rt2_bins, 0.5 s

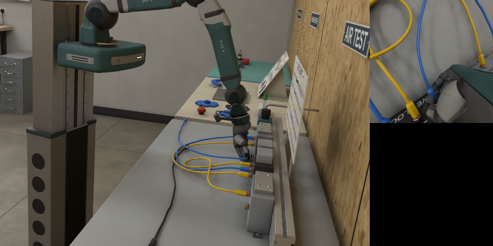R 609 101 48, 58 -44 -69, -26 71 -66, 0, tips 18 37 105, 19 59 108, 5 41 64. Base. Camera 978 -1271 582, -39 88 -28, 90 43 9

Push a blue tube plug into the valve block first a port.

0 129 129 128 128 128 128 231 126 105 139 124 152 139 128 128 130 128 128 128
